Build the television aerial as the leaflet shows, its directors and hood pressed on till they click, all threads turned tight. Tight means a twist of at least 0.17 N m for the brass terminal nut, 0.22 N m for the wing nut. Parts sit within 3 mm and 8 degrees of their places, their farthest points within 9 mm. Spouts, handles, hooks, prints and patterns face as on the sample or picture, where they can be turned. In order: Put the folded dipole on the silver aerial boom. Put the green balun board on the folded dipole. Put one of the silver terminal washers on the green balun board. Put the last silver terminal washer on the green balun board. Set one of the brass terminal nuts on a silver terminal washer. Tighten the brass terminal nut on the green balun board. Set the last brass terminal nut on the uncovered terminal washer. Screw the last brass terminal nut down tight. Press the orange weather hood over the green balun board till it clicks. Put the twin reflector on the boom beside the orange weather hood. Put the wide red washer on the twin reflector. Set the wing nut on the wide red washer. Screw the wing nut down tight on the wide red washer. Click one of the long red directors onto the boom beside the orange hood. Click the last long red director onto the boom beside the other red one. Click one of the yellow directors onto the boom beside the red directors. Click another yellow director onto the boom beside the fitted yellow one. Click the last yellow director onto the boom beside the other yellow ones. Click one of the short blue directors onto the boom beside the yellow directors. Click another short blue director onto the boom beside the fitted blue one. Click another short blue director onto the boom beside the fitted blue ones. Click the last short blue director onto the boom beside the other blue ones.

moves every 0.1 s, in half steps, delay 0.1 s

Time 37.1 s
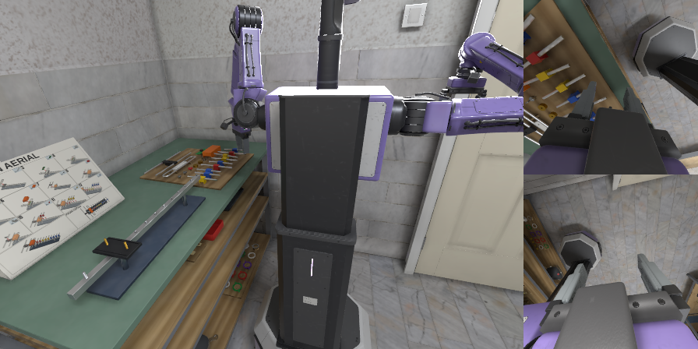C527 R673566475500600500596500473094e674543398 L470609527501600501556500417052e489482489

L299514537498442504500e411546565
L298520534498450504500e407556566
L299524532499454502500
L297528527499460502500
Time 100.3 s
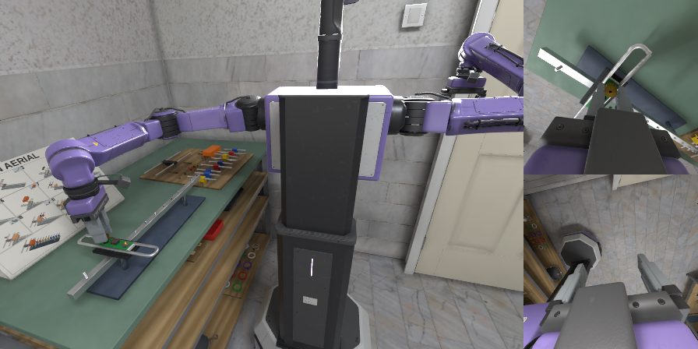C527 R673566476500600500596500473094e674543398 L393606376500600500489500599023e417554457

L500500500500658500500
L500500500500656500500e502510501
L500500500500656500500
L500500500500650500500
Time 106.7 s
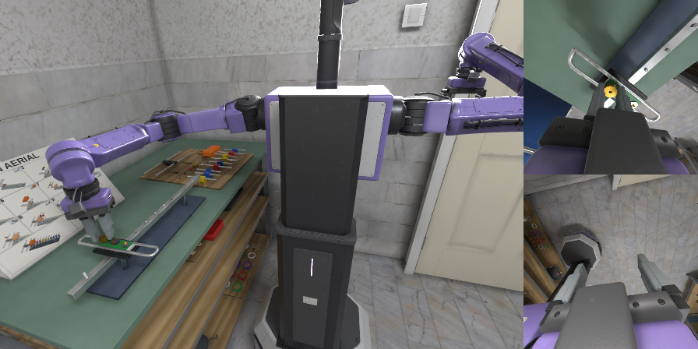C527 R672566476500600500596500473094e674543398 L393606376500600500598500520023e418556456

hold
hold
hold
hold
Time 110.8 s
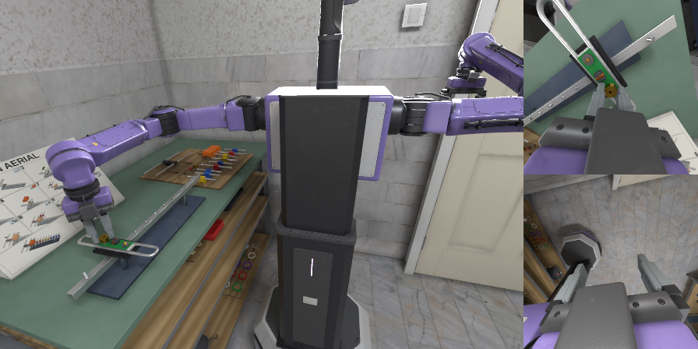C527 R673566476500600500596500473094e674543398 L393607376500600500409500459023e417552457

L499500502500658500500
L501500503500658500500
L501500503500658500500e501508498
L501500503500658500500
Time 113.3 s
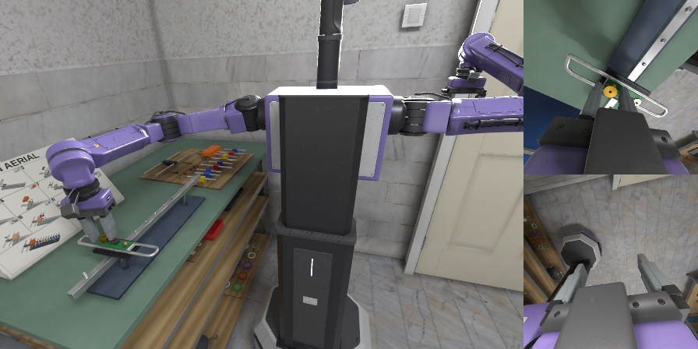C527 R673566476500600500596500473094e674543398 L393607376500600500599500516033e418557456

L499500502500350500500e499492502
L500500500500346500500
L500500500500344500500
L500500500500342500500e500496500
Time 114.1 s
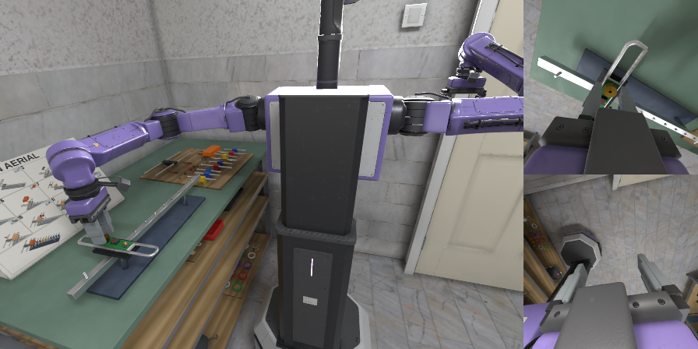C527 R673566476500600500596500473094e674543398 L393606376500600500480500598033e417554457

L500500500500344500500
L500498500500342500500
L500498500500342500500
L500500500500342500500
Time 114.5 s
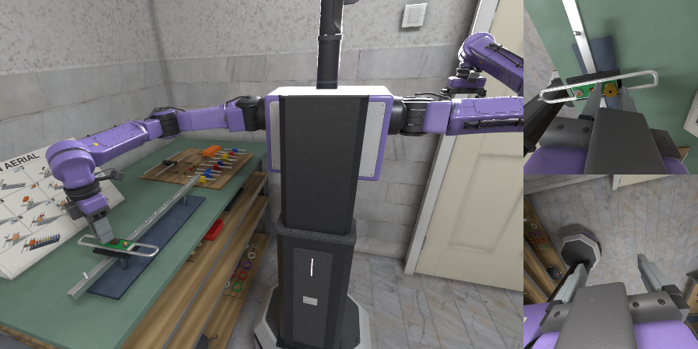C527 R673566476500600500596500473094e674543398 L393606376500600500414500551033e417553457

L500500500500342500500e502498501
L499500502500344500500
L499500502500344500500
L500500500500344500500
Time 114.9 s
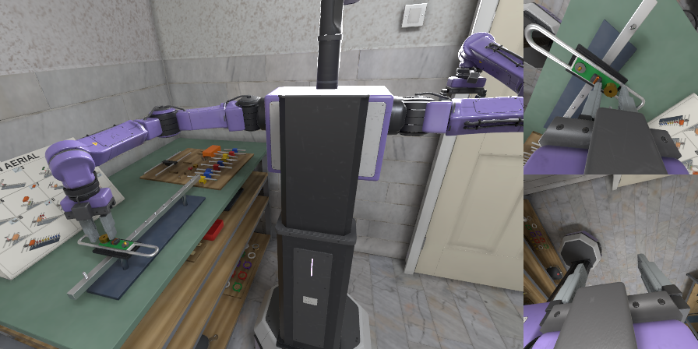C527 R673566476500600500596500473094e674543398 L393606376500600500404500470033e417552457

L500500500499348502500
L500500500499380502500
L500500500500418500500e502502501
L500500500500456500500
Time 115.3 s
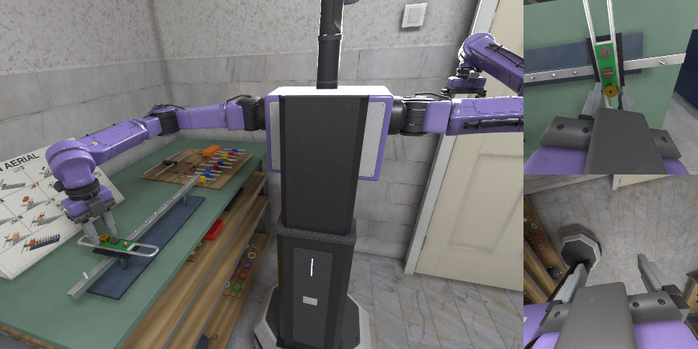C527 R673566476500600500596500473094e674543398 L393606376500600500450500413033e417551457

hold
hold
L500500500500498500467
hold
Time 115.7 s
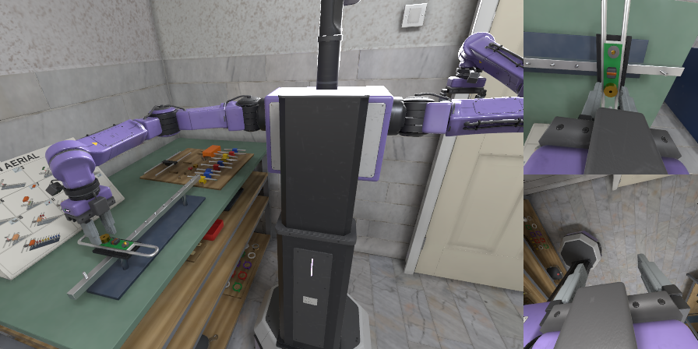C527 R673566476500600500596500473094e674543398 L393606376500600500462500407028e417552457

hold
hold
L502500501500508500500
L502500501500546500500
L502500501500592500500
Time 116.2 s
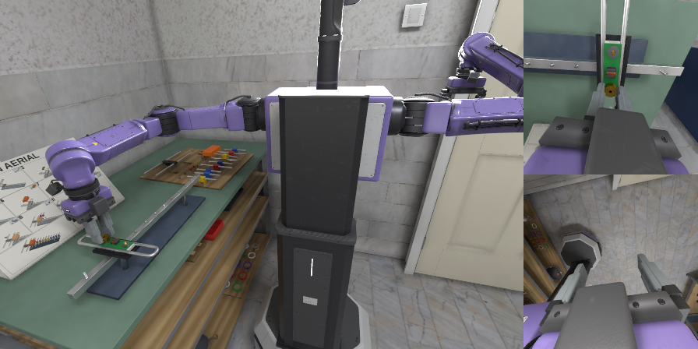C527 R673566476500600500596500473094e674543398 L393606376500600500461500408023e417552457

L502500501500630500500
L502500501500648500500
L502500501500654500500e503508499
L500500500500656500500
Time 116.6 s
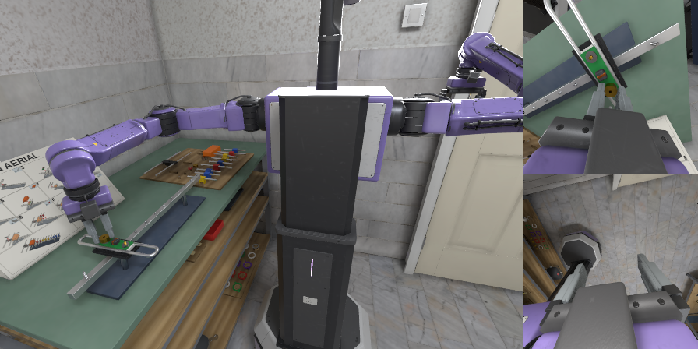C527 R672566476500600500596500473094e674543398 L393606376500600500413500450023e417552457

L500500500500656500500
L500500500500658500500
L500500500500658500500e503510499
L500500500500658500500
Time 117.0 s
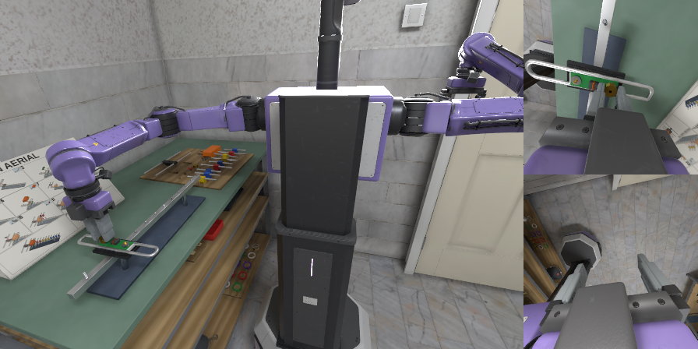C527 R673566476500600500596500473094e674543398 L393607376500600500405500530023e417553457

L500500500500658500500
L500500500500658500500
L500500500500658500500
L499500502500656500500e501510498
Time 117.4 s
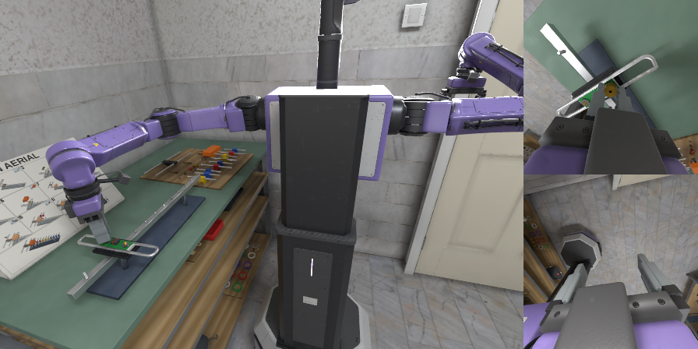C527 R673566476500600500596500473094e674543398 L393607376500600500459500591023e417554457

L499500502500656500500
L499500502500656500500
L499500502500658500500
L499500502500658500500
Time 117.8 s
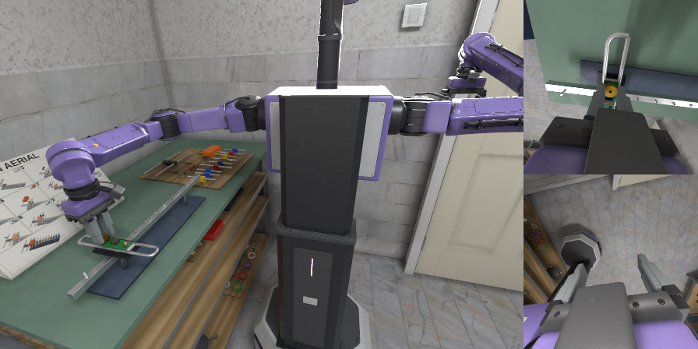C527 R673566475500600500596500473094e674543398 L393607376500600500540500592023e417555457

L499500502500658500500e502512501
L499500502500652500500
L499500502500620500500
L499500502500582500510
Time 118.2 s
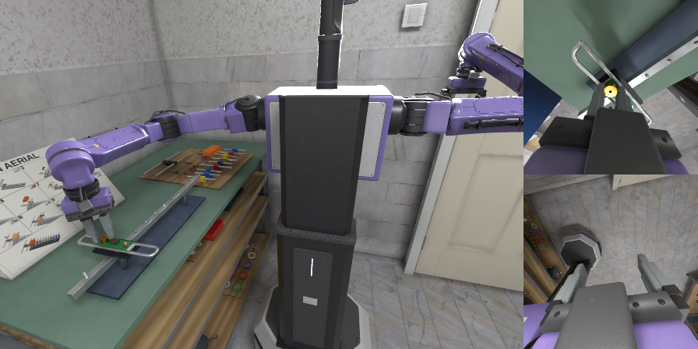C527 R673566475500600500596500473094e674543398 L393607376500600500594500533023e418556456

L499500502500544500500
hold
hold
hold
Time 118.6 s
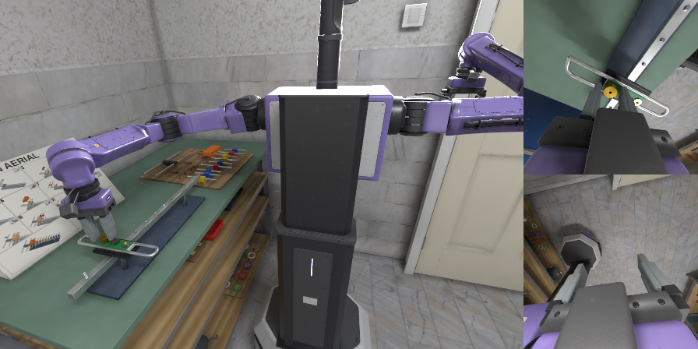C527 R673566476500600500596500473094e674543398 L393607377500600500600500507033e418557457

hold
hold
L500498500500454500500
L501498498500406500500
L501500498500366500500
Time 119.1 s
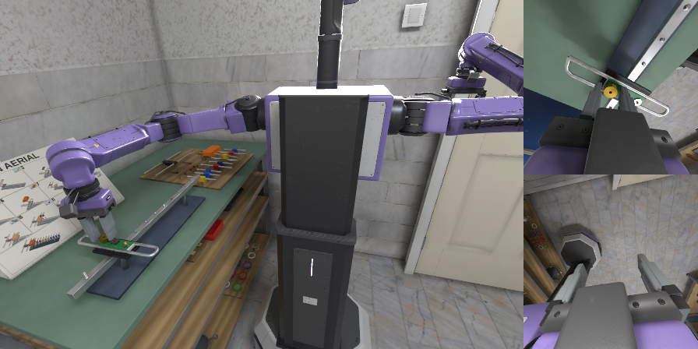C527 R673566476500600500596500473094e674543398 L393607376500600500600500510033e418557457

L501500498500350500500e500494500
L500500500500346500500
L500500500500344500500
L500500500500344500500
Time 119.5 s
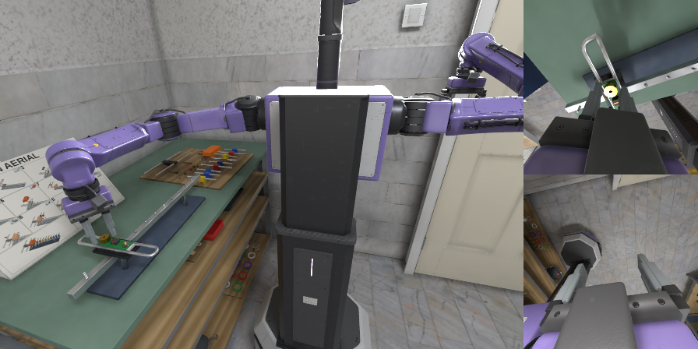C527 R673566476500600500596500473094e674543398 L393606376500600500567500574033e418555456

L501498498500342500500e501500498
L500498500500342500500
L502500501500342500500
L500500500500344500500
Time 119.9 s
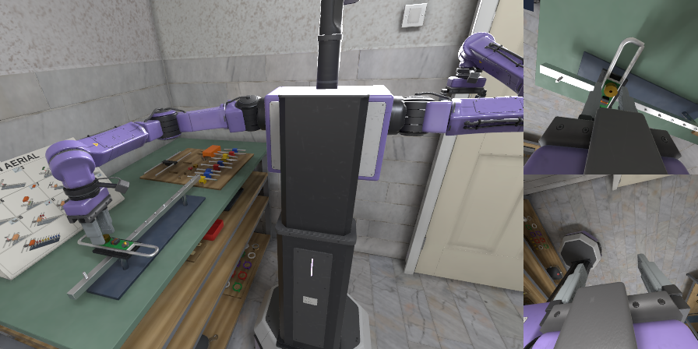C527 R673566476500600500596500473094e674543398 L393606376500600500490500600033e417555456

L500500500500344500500
L500500500500344500500
L500500500500342500500e500494500
L500500500500342500500
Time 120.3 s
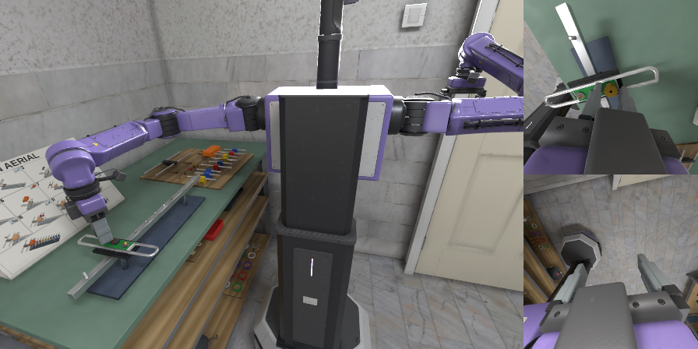C527 R673566476500600500596500473094e674543398 L393606376500600500420500560033e417553457

L502500501500342500500
L500498500500344500500
L500500500500344500500e502496501
L500500500500344500500
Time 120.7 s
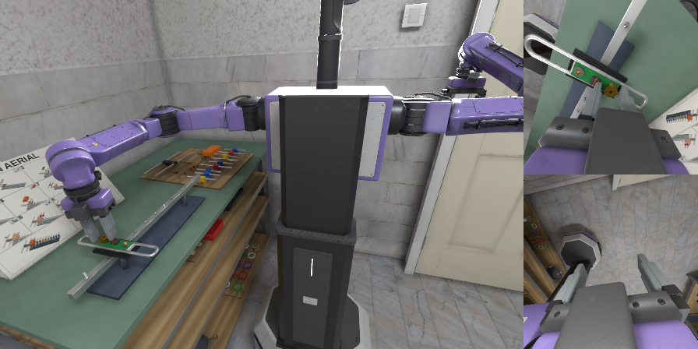C527 R673566476500600500596500473094e674543398 L393606376500600500402500480033e417552457

L500500500500348500500
L500500500500380500500
L500500500499418502500
L500500500499456502500
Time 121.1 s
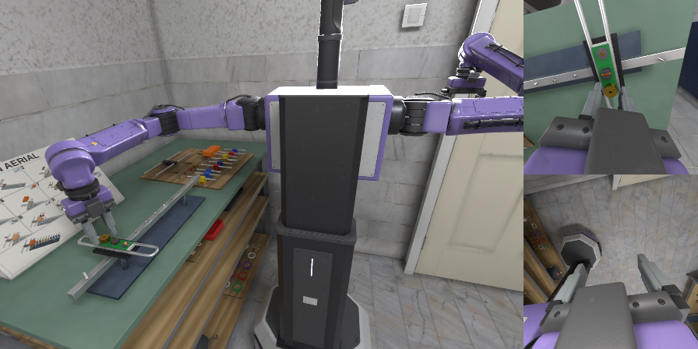C527 R673566476500600500596500473094e674543398 L393606376500600500445500416033e417551456

hold
hold
L500500500500498500467
hold
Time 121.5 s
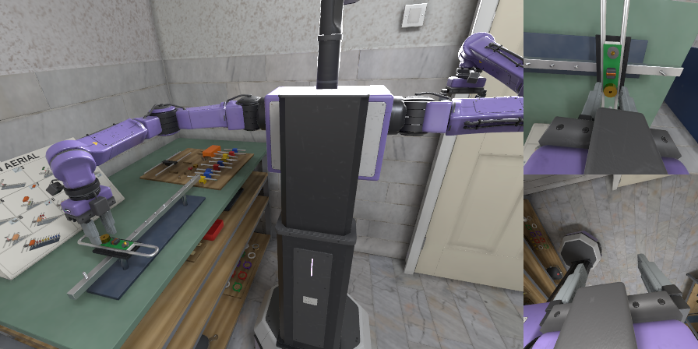C527 R673566476500600500596500473094e674543398 L393606376500600500462500407033e417551457

hold
hold
L500500500500508500500
L500500500500546500500e503510499
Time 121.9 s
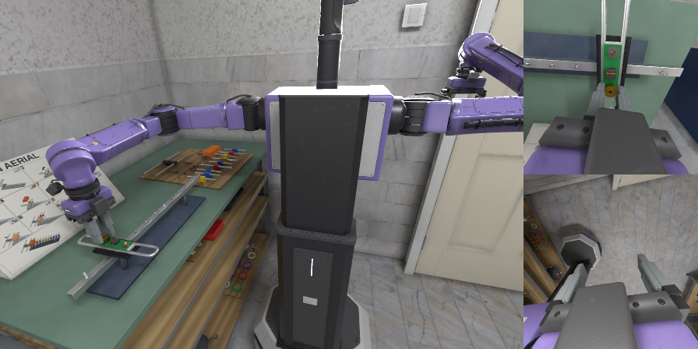C527 R673566476500600500596500473094e674543398 L393606376500600500462500407023e417551457

L500500500500592500500
L500500500500630500500
L500500500500648500500
L500500500500654500500
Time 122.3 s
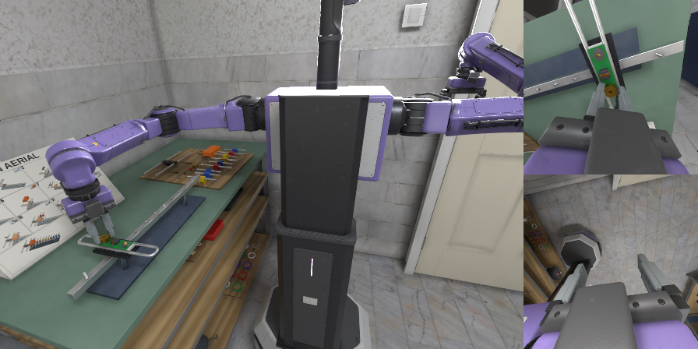C527 R673566476500600500596500473094e674543398 L393606376500600500425500434023e417552457

L500500500500656500500e502506501
L500500500500656500500
L502500501500658500500
L502500501498658499500
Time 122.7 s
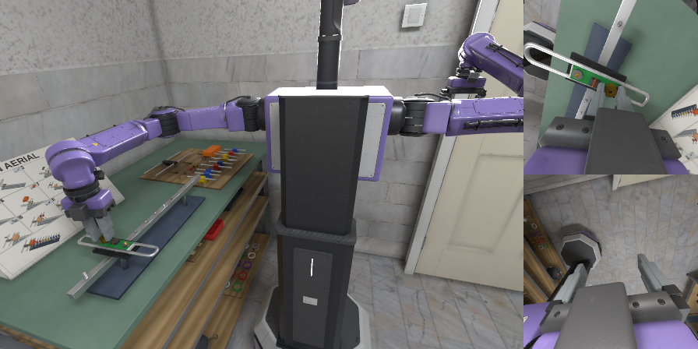C527 R672566476500600500596500473094e674543398 L393606376500600500400500510023e417553456

L502500501498658499500e502510501
L502500501500656500500
L502500501501656498500
L502500501499658497500
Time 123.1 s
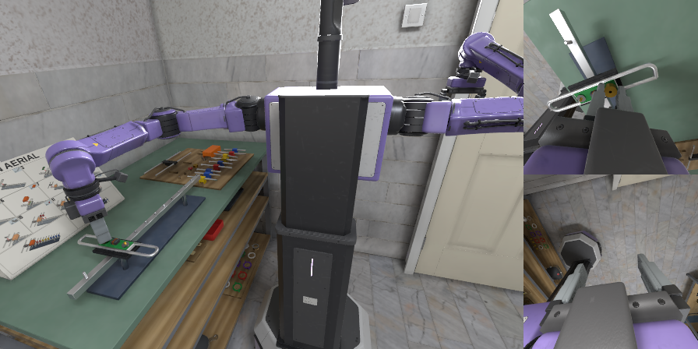C527 R672566476500600500596500473094e674543398 L393606376499600500441500581023e417554457

L502500501498658499500e501512498
L502500501498658499500
L503500499500658500500
L503500499500656500500
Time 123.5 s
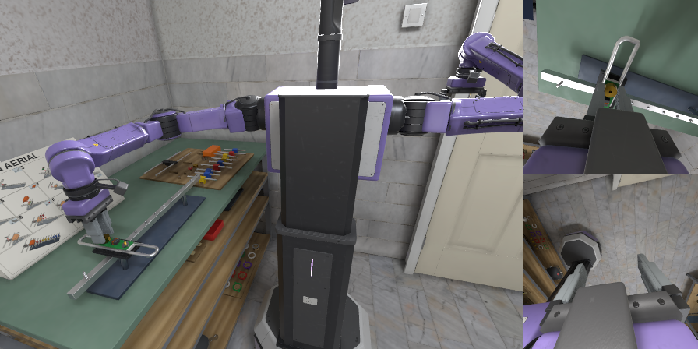C527 R672566476500600500596500473094e674543398 L393607376500600500520500598023e418555456

L503500499500656500500
L503500499500656500500
L503500499500652500500e501510498
L503500499500620500500
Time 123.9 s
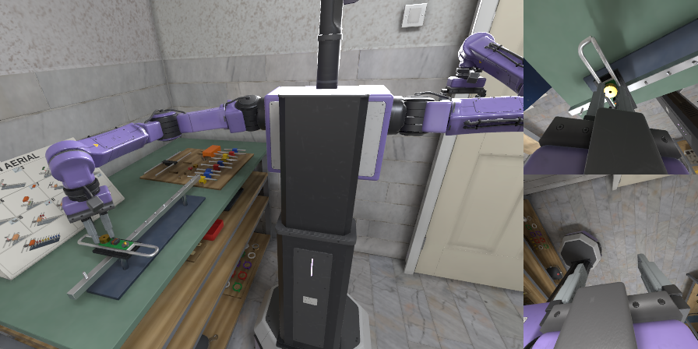C527 R673566476500600500596500473094e674543398 L393607376500600500586500551023e418555456

L501500498500582500510
L501500498498544499500
hold
hold
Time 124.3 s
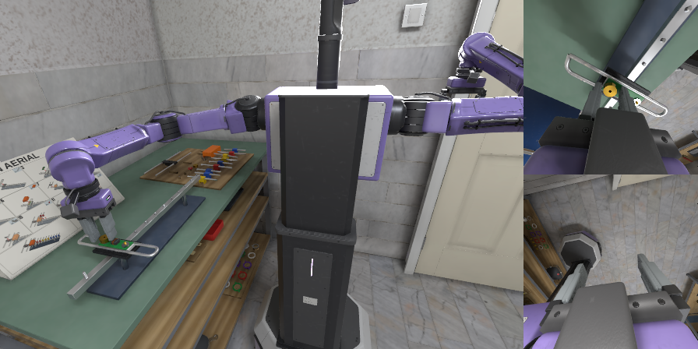C527 R673566476500600500596500473094e674543398 L393607376500600500600500508033e418557456

L499500502499502502500
hold
L500500500
hold
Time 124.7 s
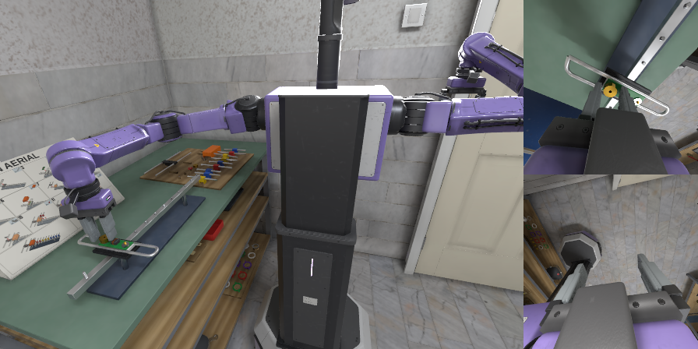C527 R673566476500600500596500473094e674543398 L393607376500600500600500507033e418557457

hold
L500500500500476500500
L500500500500454500500
L500500500500434500500
L500500500500428500500
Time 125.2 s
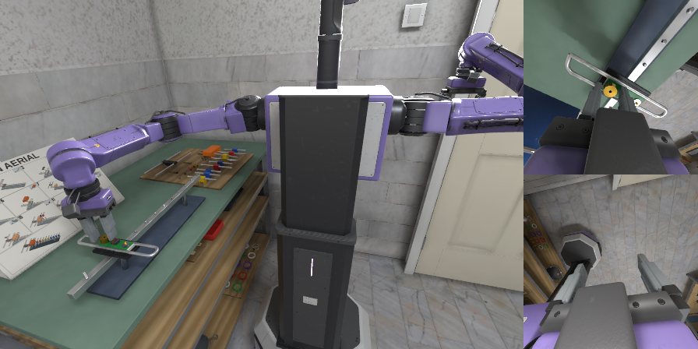C527 R673566476500600500596500473094e674543398 L393607376500600500599500515033e418556457

L500500500500436500500
L500500500500450500500
hold
hold
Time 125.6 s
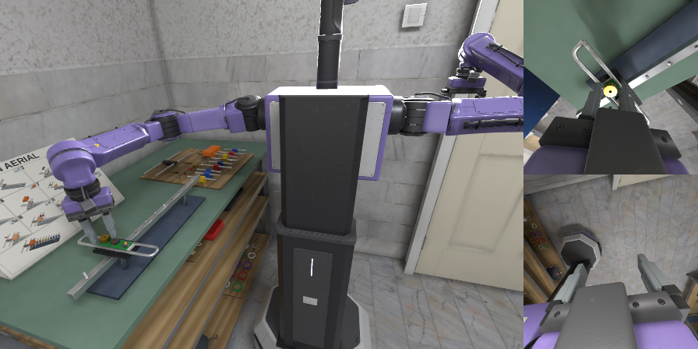C527 R673566476500600500596500473094e674543398 L393607376500600500588500548033e417555457

hold
L500500500500498500467
hold
L500500500
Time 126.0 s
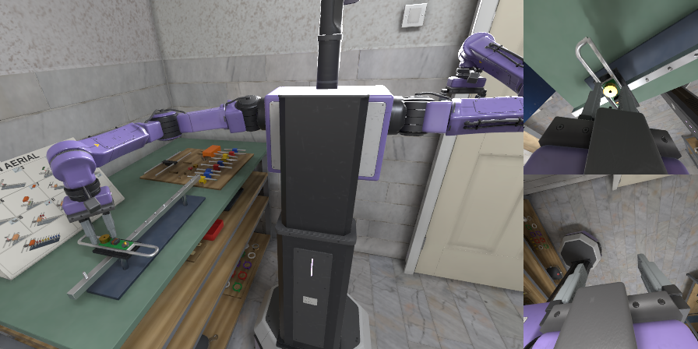C527 R673566476500600500596500473094e674543398 L393607376500600500584501554024e417555457

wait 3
L500500500501472498500
L500500500500444500500e500504496
L500500500500420500500
L500500500500418500500
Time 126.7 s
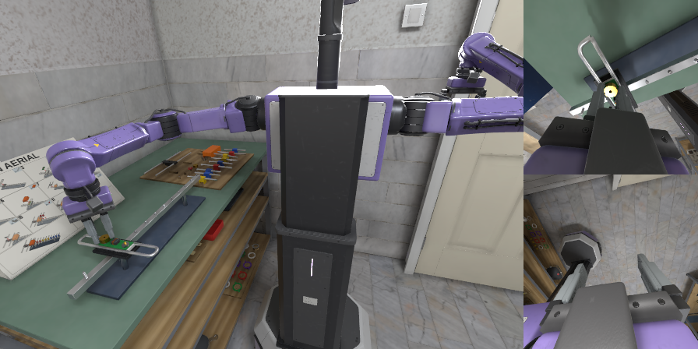C527 R673566476500600500596500473094e674543398 L393607376500600500578500562024e417555457

L500500500500462500500
L500500500500514500500
L500500500500548500500
L500500500500558500500
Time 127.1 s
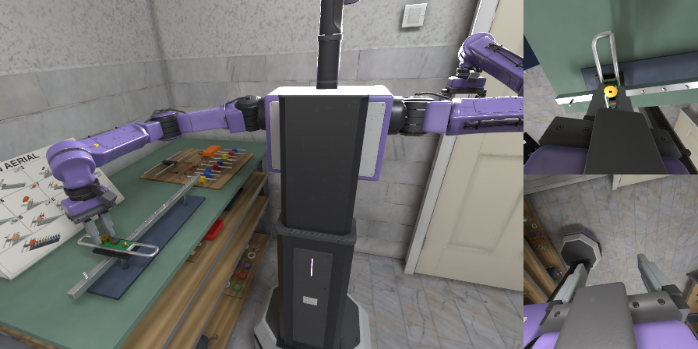C527 R673566476500600500596500473094e674543398 L393607376500600500559500581024e417555457

L500500500500548500500
L500500500500536500500
L500500500500522500500
hold
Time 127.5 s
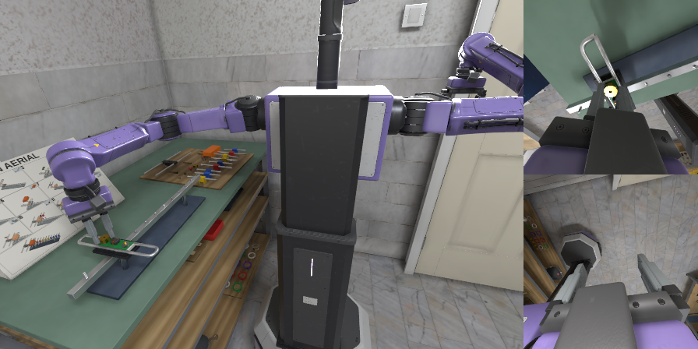C527 R673566476500600500596500473094e674543398 L393607376500600500578500562024e417555457

hold
hold
hold
L500500500500526500500
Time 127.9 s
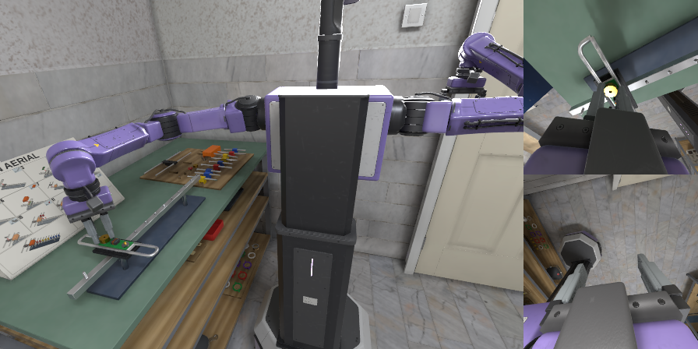C527 R673566476500600500596500473094e674543398 L393607376500600500581500559024e417555457

L500500500500546500500e501508498
L500500500500546500500
hold
hold
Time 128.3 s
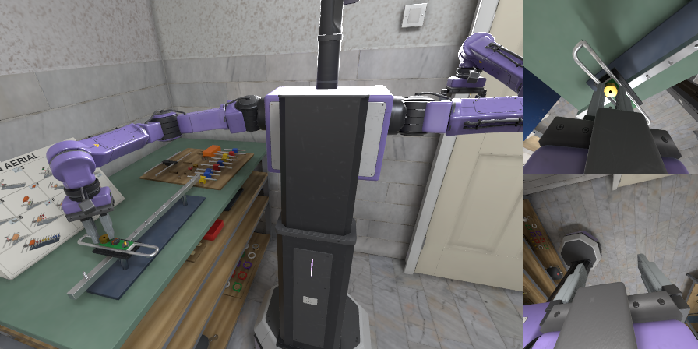C527 R673566476500600500596500473094e674543398 L393607376500600500590500543024e418556457

L500500500500506500500
hold
hold
L500500500500526500500
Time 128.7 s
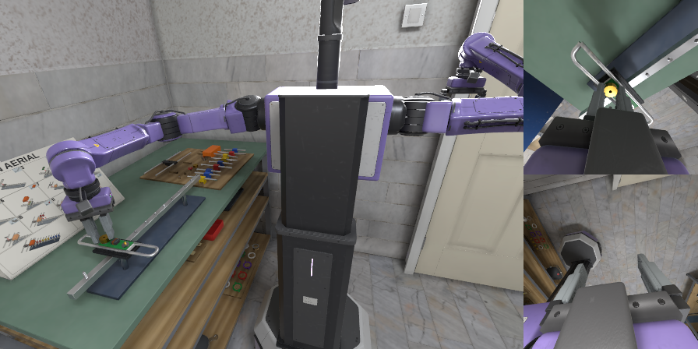C527 R673566476500600500596500473094e674543398 L393607376500600500592500540024e418556457

L500500500500546500500
L500500500500546500500
L500500500500532500500
hold
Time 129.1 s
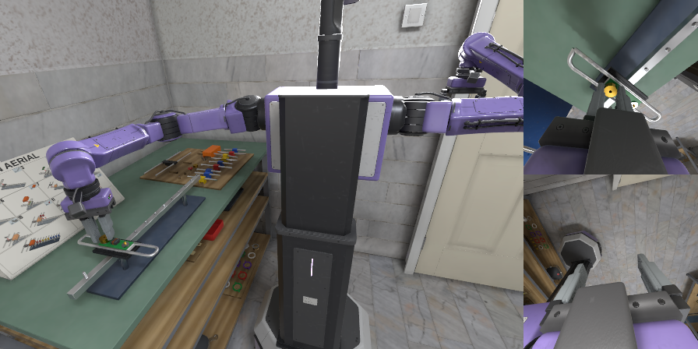C527 R673566476500600500596500473094e674543398 L393607376500600500597500522024e418556457

hold
hold
hold
L500500500500502500510
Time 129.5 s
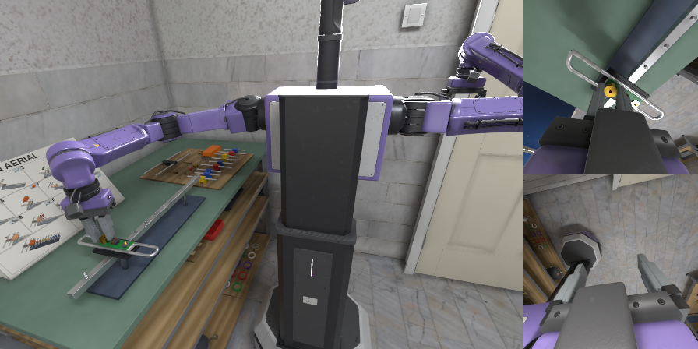C527 R673566476500600500596500473094e674543398 L393607376500600500598500519024e418556456

hold
hold
hold
L499484506
L503468519500500500505
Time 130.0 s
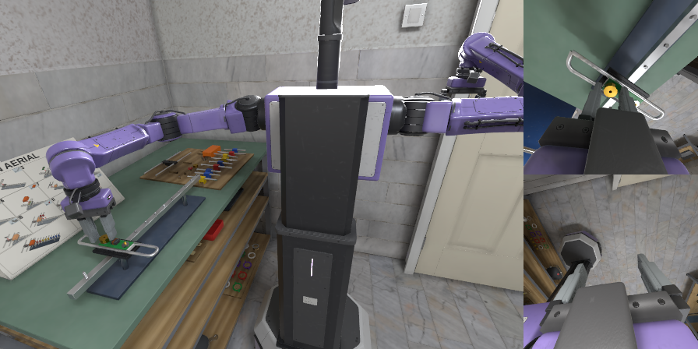C527 R673566476500600500596500473094e674543398 L393607376500600500598500518034e418556456

L505462557500494500500
L510466601500488500500
L514480644500476500500
L519492673500464500500
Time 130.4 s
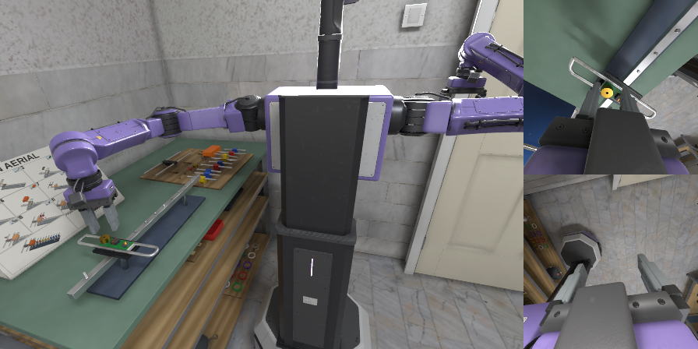C527 R673566475500600500596500473094e674543398 L394602382500600500598500520039e417553463

L520502689501452498500e548428675
L524506695501444498500
L524512695503438499500
L524514695503432499500
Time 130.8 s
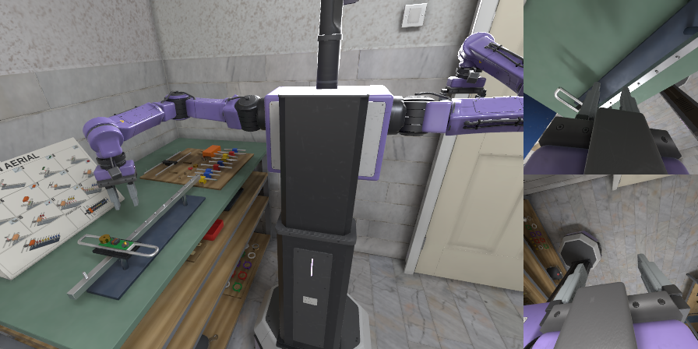C527 R672566476500600500596500473094e674543398 L396601410499600499591501541039e423544490

L524518695503428499500
L521520696501424498500
L521522696501422498500e635458609
L522522694501420498500e638466593
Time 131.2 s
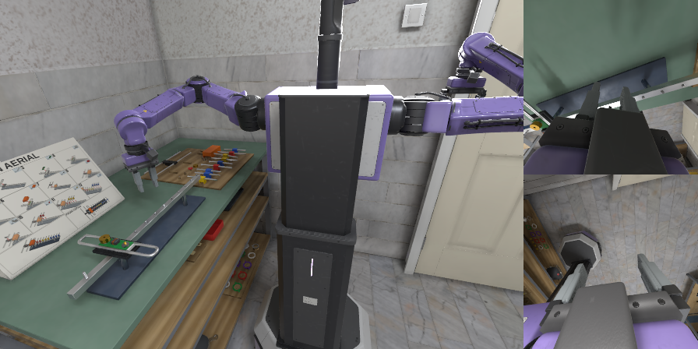C527 R673566476500600500596500473094e674543398 L399604439499600500570501571039e439534512

L522524694501420498500e636470574
L522526694503420499500e631472559
L522528694503422499500e624476545
L522530694502422501500e615480532
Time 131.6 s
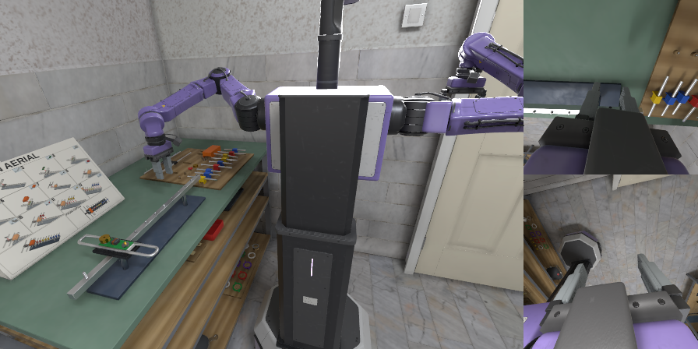C527 R673566476500600500596500473094e674543398 L402607469500600499535501594039e460529525

L522532694500426500500e603488524
L521532696502428501500e589492516
L520534693502434501500e571502512
L521536692503438499500e557510510
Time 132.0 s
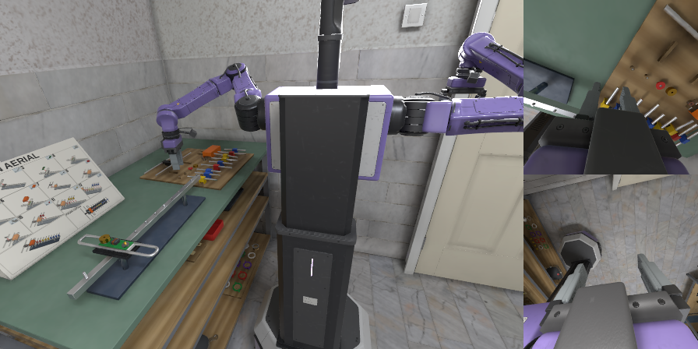C527 R673566476500600500596500473094e674543398 L405612498500600499496501600039e477527530

L520536680503446499500e542518510
L518536664503454499500e526522510
L514532629502466501500
L510524594502478501500
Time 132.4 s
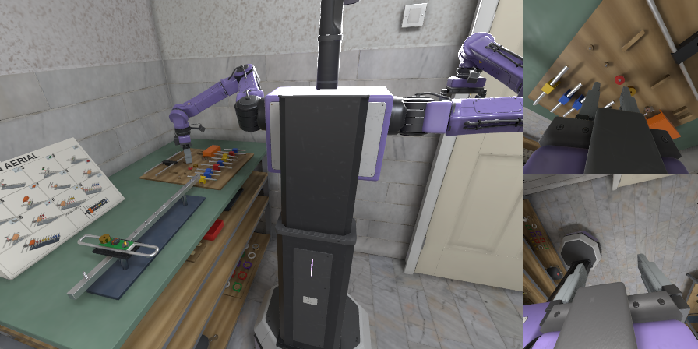C527 R673566476500600500596500473094e674543398 L408618526500600500466500594039e485529532

L506516555502488501500
hold
hold
L498500504
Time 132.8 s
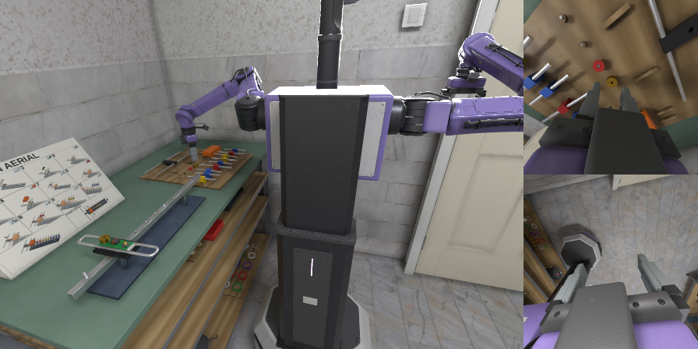C527 R673566476500600500596500473094e674543398 L409621538500600500456500590039e485531533

hold
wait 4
L501512498
L501524498
L501536498
